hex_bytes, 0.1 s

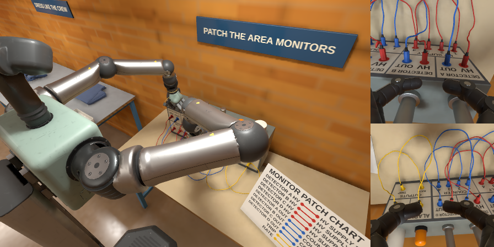R 26 748 639, 20 94 28, -81 -1 59, 26, tips 0 -23 129, 23 103 129, 0 21 130, -23 102 130. L -117 778 968, 5 100 7, -81 0 59, 26, tips 0 23 129, 23 -100 131, 0 -21 131, -23 -103 129. Base. Camera 1071, -6 68 73, 100 9 0

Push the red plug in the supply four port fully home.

800800800800800800C9A800800800800800800800800800800800800804808800800800800CA8800800800800800800800800800800800800800800800
